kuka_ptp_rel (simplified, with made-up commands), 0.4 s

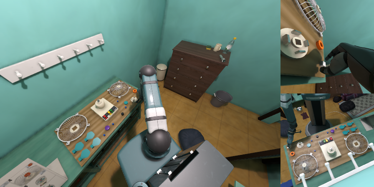R joints 26 62 108 -46 -26, 592 -258 825, 21 -40 -89, 96 -7 26, 17, tips 15 25 125, 15 69 125, 7 44 74. Torso joints 718. Base. Camera 5 131 1666, 54 -35 -77, -54 -84 0

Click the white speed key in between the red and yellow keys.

PTP_REL {A1 2.20, A2 0.00, A3 1.34, A4 -0.89, A5 32.69}
GRIP(17.4)
